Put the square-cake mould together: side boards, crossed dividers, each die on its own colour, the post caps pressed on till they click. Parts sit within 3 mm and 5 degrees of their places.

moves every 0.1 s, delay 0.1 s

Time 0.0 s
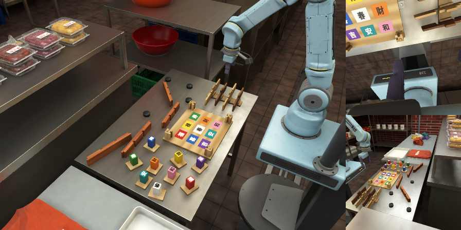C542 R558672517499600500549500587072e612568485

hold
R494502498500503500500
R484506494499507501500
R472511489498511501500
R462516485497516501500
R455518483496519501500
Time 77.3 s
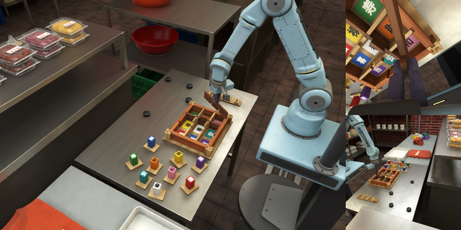C542 R543705501499600501583500556007e580583487

R464505462500474500500
R469509467500478500500
R474512473500481501500
R483514483500488501500
R491514491500494500500
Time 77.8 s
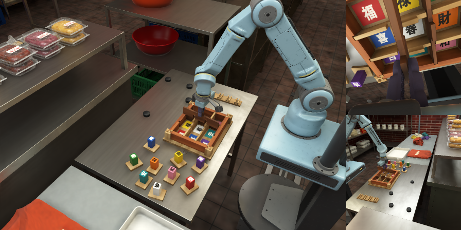C542 R526710483499600501552500585007e569590480

R497509497
hold
hold
R500502500500500501500
R500504499
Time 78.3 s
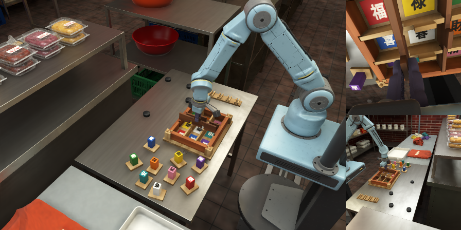C542 R525713481499600501550500587007e567592480

R501505499500499501500
R500505500501499501500
R500505500501500501500
R501505499
R502503499
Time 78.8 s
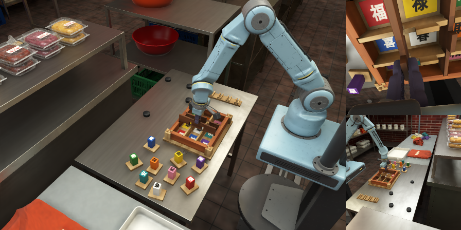C542 R525716481497600501549500587007e566594479

R503502499
R502502499499500499500
R501502500
R500502500499500498500
R499502500499500497500
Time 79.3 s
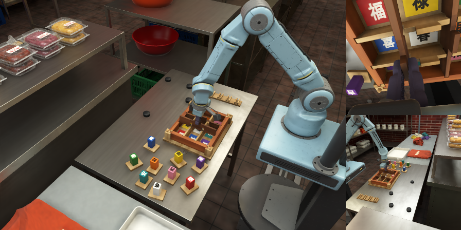C542 R526717481497600501549501587007e565594480

hold
R500501500
hold
hold
hold
R500502500
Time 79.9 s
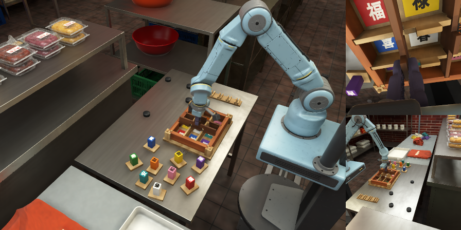C542 R525718481500600500549500587007e565595480

R500504500
R500505500
R500505500
R500505500
R500505500
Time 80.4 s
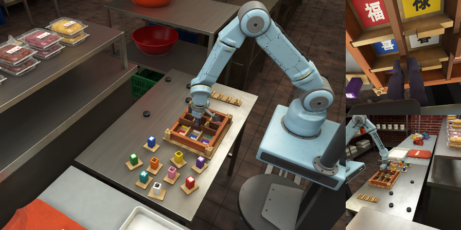C542 R525720481500600500549500587007e563597480

R500505500
R500505500
R500504500
R500504500
R500505500
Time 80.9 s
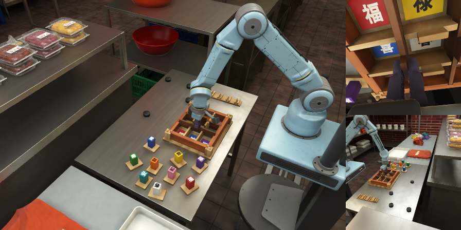C542 R525723481500600500549500587007e561599480

R500505500
R500505500
R500505500
R500505500
R500504500
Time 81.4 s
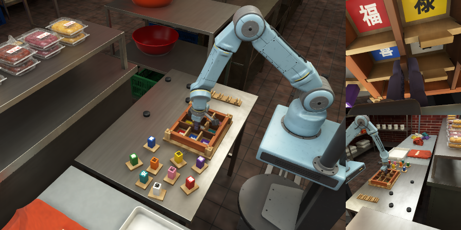C542 R525725481500600500549500587007e560601480

R500503500
hold
hold
R501500500500500500511
hold
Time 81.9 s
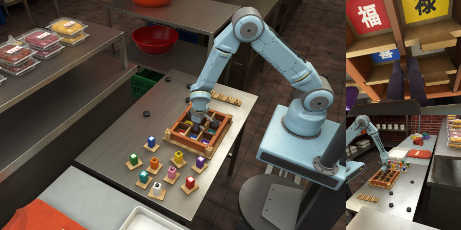C542 R525726481500600500549500587008e559601480

R500500500
hold
hold
hold
R500499500
R499496499
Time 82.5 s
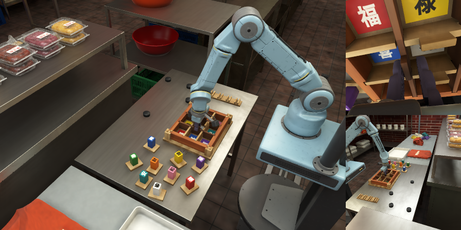C542 R525726481500600500549500587018e559601480

R499485499
R499474498
R496465494
R490461487
R480471474
